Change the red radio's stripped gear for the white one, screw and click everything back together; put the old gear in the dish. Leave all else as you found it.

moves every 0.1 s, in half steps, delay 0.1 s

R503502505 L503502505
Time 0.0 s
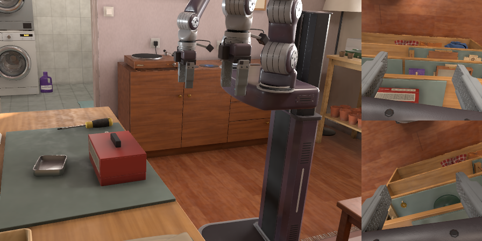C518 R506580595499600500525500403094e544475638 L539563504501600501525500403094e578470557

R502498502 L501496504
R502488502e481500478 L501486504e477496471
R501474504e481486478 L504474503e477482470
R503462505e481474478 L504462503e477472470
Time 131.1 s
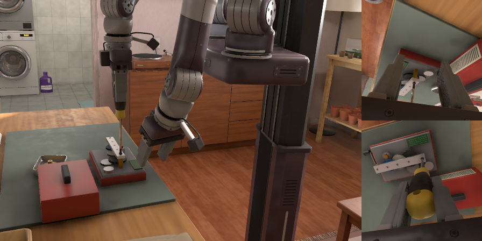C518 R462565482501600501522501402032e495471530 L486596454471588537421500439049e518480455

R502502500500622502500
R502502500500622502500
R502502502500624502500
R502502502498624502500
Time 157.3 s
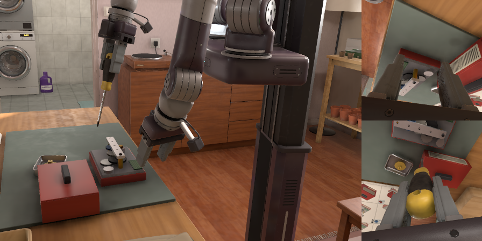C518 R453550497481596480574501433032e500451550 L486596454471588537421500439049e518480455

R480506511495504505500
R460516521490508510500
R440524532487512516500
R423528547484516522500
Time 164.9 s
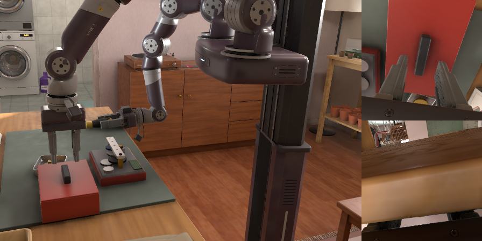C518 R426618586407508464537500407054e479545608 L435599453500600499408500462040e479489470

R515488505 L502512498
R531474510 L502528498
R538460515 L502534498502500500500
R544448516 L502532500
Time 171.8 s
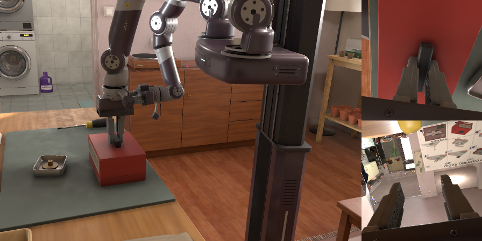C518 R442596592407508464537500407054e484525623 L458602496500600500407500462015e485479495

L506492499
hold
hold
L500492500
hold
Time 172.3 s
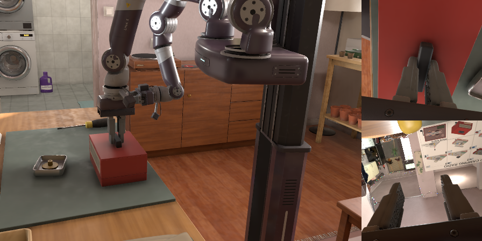C518 R442596592407508464537500407054e484525623 L459602496500600500407500462015e485479495

hold
hold
L502496498
L502500498500500500530
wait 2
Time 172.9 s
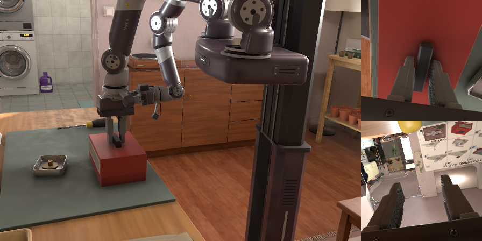C518 R442596592407508464537500407054e484525623 L458602496500600500407500462039e485479495

hold
L502496498
L502482498
L504466499
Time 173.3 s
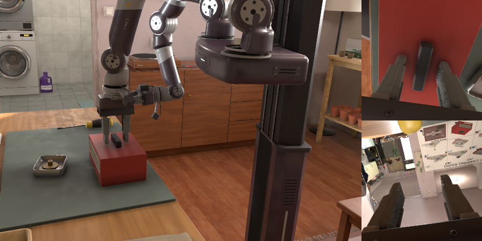C518 R442597592407508464537500407054e484525623 L458601496500600500407500462045e485479495

L508450501
L510440502
L519434505
L533430510
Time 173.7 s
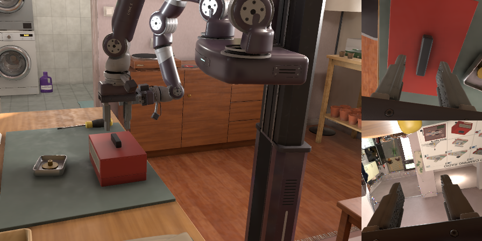C518 R442596592407508464537500407054e484525623 L460590496500600500408500462045e490471495

L542428516
L546430516
L540444513
L531462510
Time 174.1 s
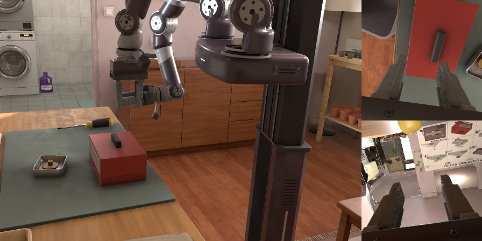C518 R442596592407508464537500407054e484525623 L467576500499600500407499462045e501458497

L517480505
hold
hold
hold
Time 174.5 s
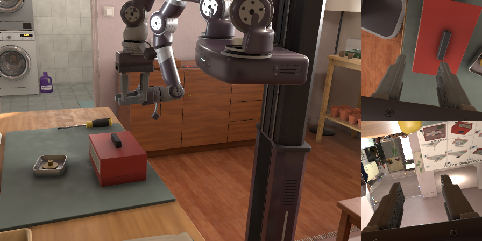C518 R442596592407508464537500407054e484525623 L470572501500600500407500462045e505454497

hold
hold
L502498498
hold
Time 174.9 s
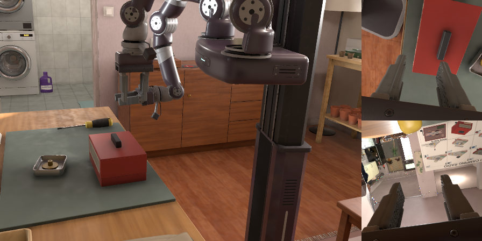C518 R442596592407508464537500407054e484525623 L470572501500600500408500462045e505454497

hold
hold
hold
hold
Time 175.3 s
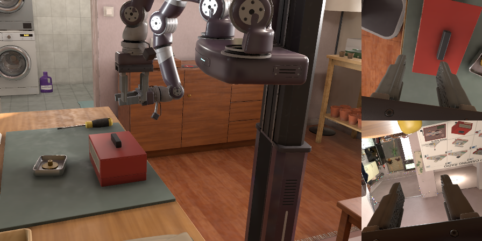C518 R442596592407508464537500407054e484525623 L470572501500600500407500462045e505454497

done
